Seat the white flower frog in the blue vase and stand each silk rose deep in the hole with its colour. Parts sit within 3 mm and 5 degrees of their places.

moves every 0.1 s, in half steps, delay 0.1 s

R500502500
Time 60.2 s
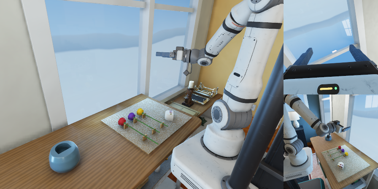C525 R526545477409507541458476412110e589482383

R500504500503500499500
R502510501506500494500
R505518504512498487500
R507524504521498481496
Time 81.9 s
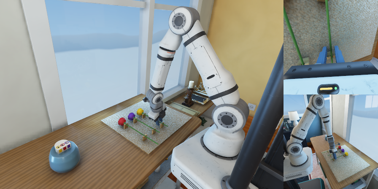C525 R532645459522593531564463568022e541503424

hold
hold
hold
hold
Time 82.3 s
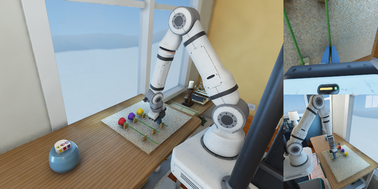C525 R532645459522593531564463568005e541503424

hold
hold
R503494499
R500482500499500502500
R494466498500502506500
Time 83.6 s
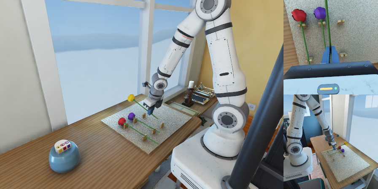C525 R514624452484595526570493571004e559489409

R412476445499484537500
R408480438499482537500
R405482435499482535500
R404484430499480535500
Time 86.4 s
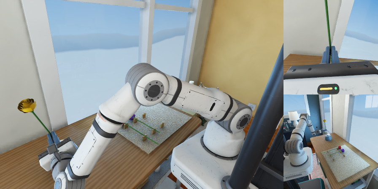C525 R414606380443487581581472552004e504541353

R489506509501516504500
R494504505501508503500
hold
hold
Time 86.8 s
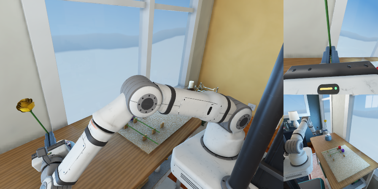C525 R412607382453485587587474542004e500549353

hold
R500504500
R500508500
R502512501498498499500
R504516501
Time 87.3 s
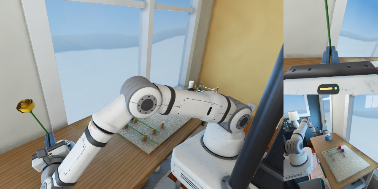C525 R412608382453485587587474543004e500550352

R504520501
R503524503
R503524503
R505524506
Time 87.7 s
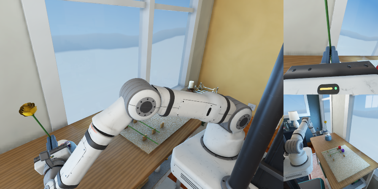C525 R413612382452486587586474543004e499552352

R503526503503500499500
R503526503
R503522503
R503522503
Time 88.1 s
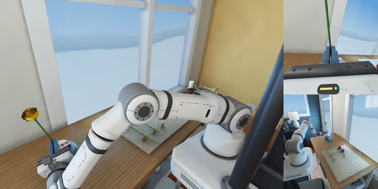C525 R413617383452485586586473543004e498555352

R503518503
R501514503
R500508500500500500500
R500506500
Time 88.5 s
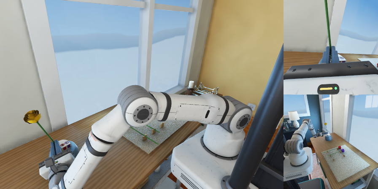C525 R414619384452484586586473543004e498557352

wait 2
R500506500501500498510
R500506500501500498508
R500506500498500499500
hold
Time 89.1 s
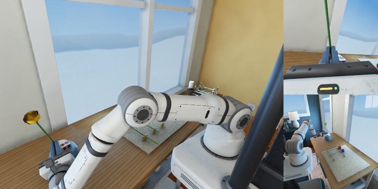C525 R414620384452484586586472543009e498558352

hold
hold
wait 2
R505500491
R510498480
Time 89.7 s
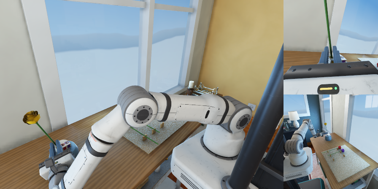C525 R414620383452485586586473543012e498557352

R518496464501498498500
R523494455499496496500
R525492460495492490500
R525492474493486483500
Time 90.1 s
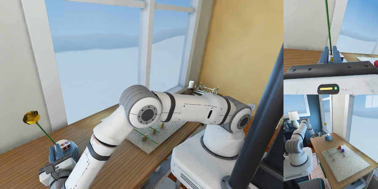C525 R418619376450487585584471545012e500555348

R525494493490482478500
R527498506487480473503
R529502520484480472500
R531504527480482471500
